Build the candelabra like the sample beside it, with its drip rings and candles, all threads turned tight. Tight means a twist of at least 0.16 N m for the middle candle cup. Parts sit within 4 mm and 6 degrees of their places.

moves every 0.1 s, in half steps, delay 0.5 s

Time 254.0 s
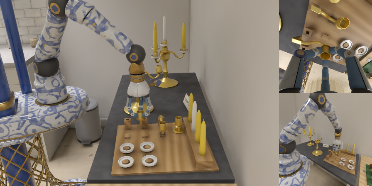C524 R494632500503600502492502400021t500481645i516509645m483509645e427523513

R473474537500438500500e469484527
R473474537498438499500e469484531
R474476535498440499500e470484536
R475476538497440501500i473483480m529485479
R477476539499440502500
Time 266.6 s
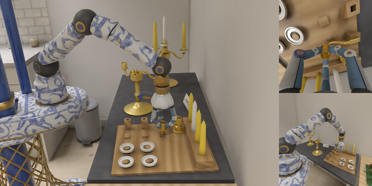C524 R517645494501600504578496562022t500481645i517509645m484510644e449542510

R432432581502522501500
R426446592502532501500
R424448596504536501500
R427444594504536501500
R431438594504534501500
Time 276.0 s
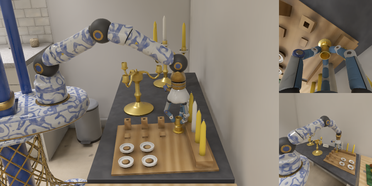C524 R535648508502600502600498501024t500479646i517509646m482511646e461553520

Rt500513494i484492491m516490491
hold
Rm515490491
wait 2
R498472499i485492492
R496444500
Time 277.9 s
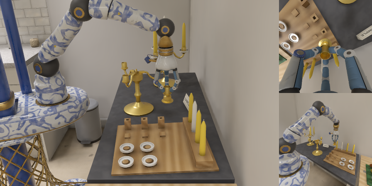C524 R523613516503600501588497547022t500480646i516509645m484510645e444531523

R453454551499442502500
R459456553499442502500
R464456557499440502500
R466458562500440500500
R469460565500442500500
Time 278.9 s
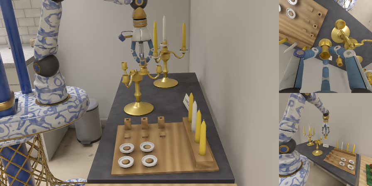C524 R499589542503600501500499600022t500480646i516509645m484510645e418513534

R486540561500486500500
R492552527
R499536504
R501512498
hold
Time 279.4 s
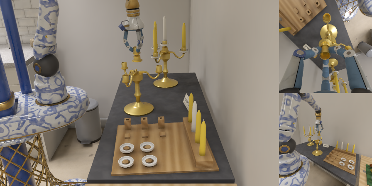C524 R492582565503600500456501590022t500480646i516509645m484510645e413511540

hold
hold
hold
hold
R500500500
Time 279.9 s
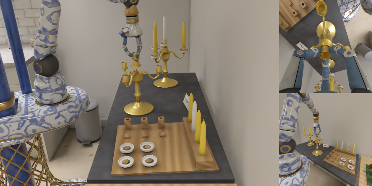C524 R491591570503600500453501588022t500480646i516509645m484510645e415511541

R499504497501500503500i480489488m521485486
R499508497
R501508498501500503500e510504489
R501508498
R501508498
R500508500
R500508500
R500508500
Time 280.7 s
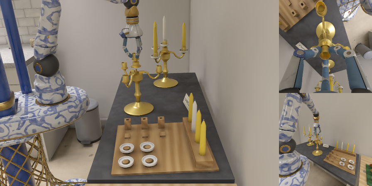C524 R491592570502600501453500588022t500480646i516509645m483510645e416511541

R498508499
R498508499
R500506500
R500504500
R500502500
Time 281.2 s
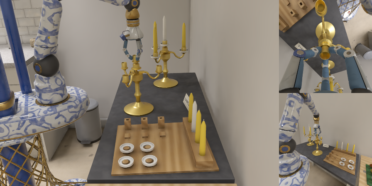C524 R491594570501600501453499588022t500480646i516509645m483510645e418512539

hold
hold
R500500500500546500500
R500500500499594502500
R500500500499616502500
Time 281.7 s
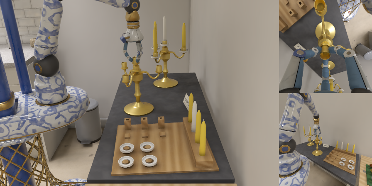C524 R491597570501600501453499588022t500480646i516509645m483510645e418512539

R500500500499618502500
R500500500499618502500
R500500500499618502500
R500500500499618502500
R501500498499618502500
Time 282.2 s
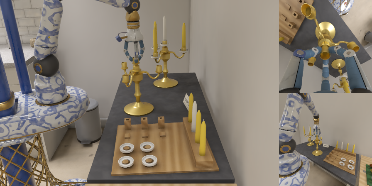C524 R491597570500600501493499600022t500480645i516509645m484510645e418512540

R501500498499618502500
R501500498499618502500
R501500498499618502500
R498500499499618502500
R498500499499618502500
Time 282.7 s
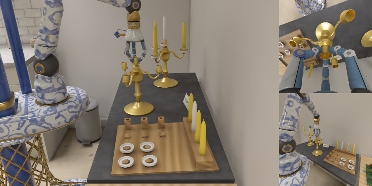C524 R492597570499600501584500555022t500480645i516509645m484510645e418512544

R498500499499618502500e497500501
R498500499499618502500
R498500499499618502500
R498500499499618502500
R498500499499618502500
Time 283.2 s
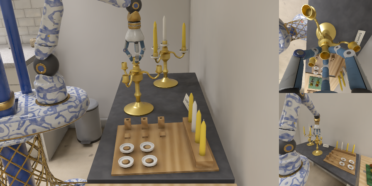C524 R492597570499600503589502454022t500480646i516508645m484510645e418512546

R498500499499618502500
R498500499499618502500t500519490i479491488
R498502499499620502500
R498502499499610504500t500514493i484493492m516488490
R500502500499570502500t500505498i495497498m506496497
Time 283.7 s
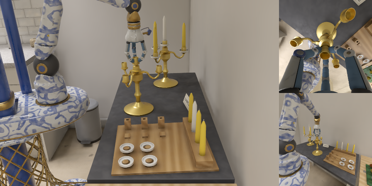C524 R492597570500600504504504400022t500480646i516508645m484510645e416511547

R500502500t500499500i501500500m500501500
R500502500500494500500t500499500m499501500
R500502500500472500500t500498500i501501500m499501500
R500502500500436500500t500498500i502501500m498501500
R500500500500404500500t500495500i505503500m496502500
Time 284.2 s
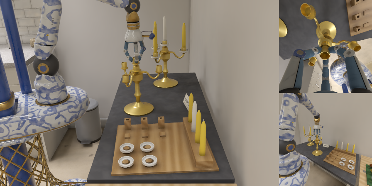C524 R491597569501600504418503443022t500480646i516508645m484510645e415511549

R502498501501388498500t500495500i506504500m495502500
R502498501501384498500i505504501m495502501
R500500500501384498500e504502489
R500500500501386498500i501501501
R500498500501382496500
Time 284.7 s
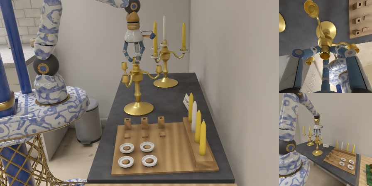C524 R491597570500600503436503423029t500476646i519510646m482512645e415511549

R499498502501382496500
R500500500501384498500
R500500500501384498500
R502500501501384498500
R500498500501386498500
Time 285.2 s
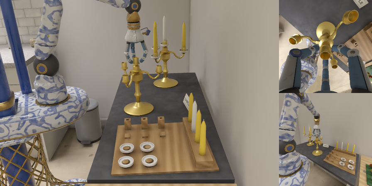C524 R491597570500600503533503406040t500472646i524514647m476514646e416512547

R501500498501386498500
R500500500501384498500e506502485
R500500500501382498500
R500498500501384498500
R500500500501384498500
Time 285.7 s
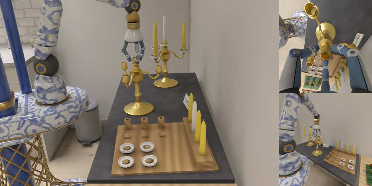C524 R491597570500600502598500482040t500472646i524514647m476514646e416512546

R500500500501384498500
R500500500500382500500
R500500500500384500500
R500500500501384498500
R500500500501386498500
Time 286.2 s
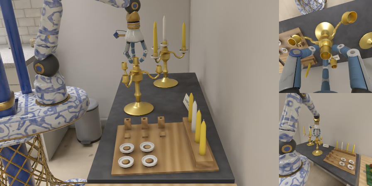C524 R491597570500600503566498575040t500472646i524514647m476514646e417512543

R500500500501384498500e505502481
R500500500501384498500t500501500i497499500m502499500
R500500500501384498500t500504501i496498500m503498500
R499498502501384498500
R500498500501384498500t500501500i497498499m502498499
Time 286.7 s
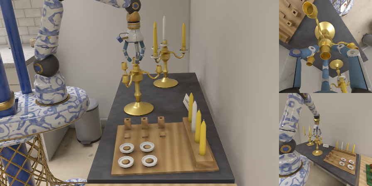C524 R492597570500600502467498595040t500472646i524514647m476514646e418512541

R501500498501392498500t500507497i489494496m511494496
R500500500501430498500t500501500i500499500m500500501
R500500500502474501500i502501501m499501501
Rm497503501
R500500500500500500500
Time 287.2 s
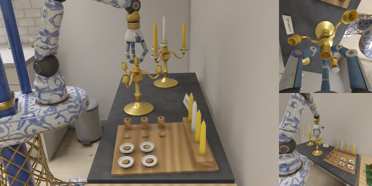C524 R492597570500600502402500520033t500475647i521512647m479512646e420513536

Rt500503500i498499500m502499500
R500498500t500505500i496498500m504498500
R502498501498504499500
R502498501498510499500t500504498i496497498m503498498
R500498500500524500500t500511495i486492493m513492493
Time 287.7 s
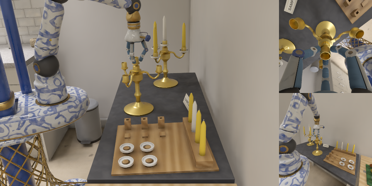C524 R492597570500600503402500478031t500476647i520512647m480512646e421514533

R501500498500560500500t500514493i481489489m517489490
R500500500500594500500t500510496i486492493m512492494
R500498500499612502500t500509496i486493493
R500498500499614502500t500510495i484492492m513491493
R500498500499618502500t500512494i483492491m514490492e495498513
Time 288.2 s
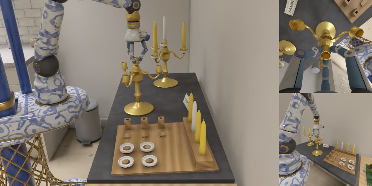C524 R492597570500600502401501483026t500480647i519511647m482511646e421514534

R498498499500618500500i482492490
R500498500500616500500t500513494m514489492
R500498500499616502500i481492490m515489491
R500498500499618502500
R500498500499616502500
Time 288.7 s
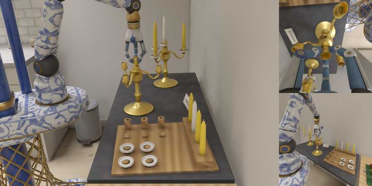C524 R492597570500600502424499565023t500481646i518509646m484511645e419513538

R500498500500616500500
R500498500500616500500
R500498500499618502500
R500498500499618502500
R500498500499618502500
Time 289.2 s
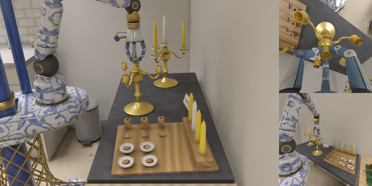C524 R492597570500600502518498598023t500481646i517509646m484510645e418512542

R500498500500616500500
R500498500500618500500
R500498500500616500500
R501498498499616502500e500500500
R501498498499612502500
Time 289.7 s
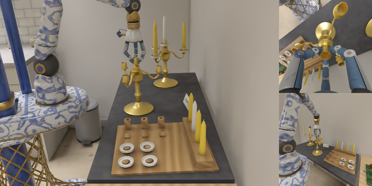C524 R492597570500600501594499534023t500481646i517509646m484510645e417512545

R501498498500584500500
R500498500500558500500i481493489
R500498500500542500500
R501498498500540500500
R501498498500538500500
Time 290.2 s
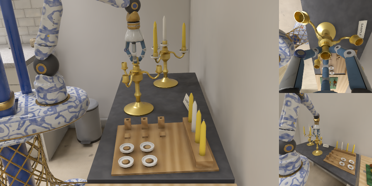C524 R492597570500600502576501436023t500481646i517509646m484510645e417512546

R500498500500538500500
R500498500500538500500
R500498500500538500500t500514493i481492489m516489490
R501498498500538500500
R501498498500538500500
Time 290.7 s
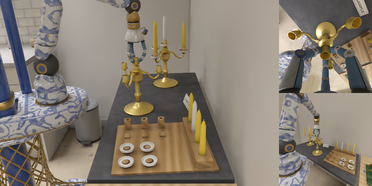C524 R492597570500600502536502407023t500481646i517509646m483510645e416511547

R500498500498538499500m517489490
R500498500500538500500t500515493i480492489
R500498500500538500500
R501498498500538500500
R500498500499538502500
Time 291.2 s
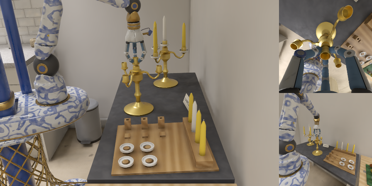C524 R492597570500600502502502400022t500481646i516509645m483509645e416511548

R498498499500538500500
R499498497500538500500
R498498499500544500500
R500498500499570502500
R500498500499590502500t500511495i485493492m513492493
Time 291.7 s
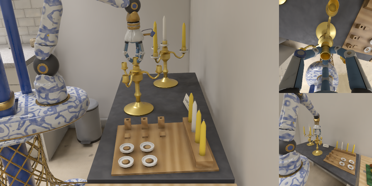C524 R492597570501600502468502405022t500481646i516510645m483510645e416511548

R500498500499566502500t500504499i495498498m505497498
Rt500499500i501500500m499500500
R500498500498494499500t500499500i501501500m499500500
R500498500499472497500t500498500i501501500m498500500
R498500499501438498500t500498500i501501500m498501500
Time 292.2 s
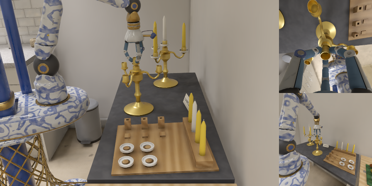C524 R492597570500600502428502431022t500481646i516510645m483510645e416511549

R498500499500404500500t500494500i504502500m496503500
R500500500500386500500t500494500i505502500m496503500
R500500500500384500500
R500500500501384498500e503500486
R501500498501384498500
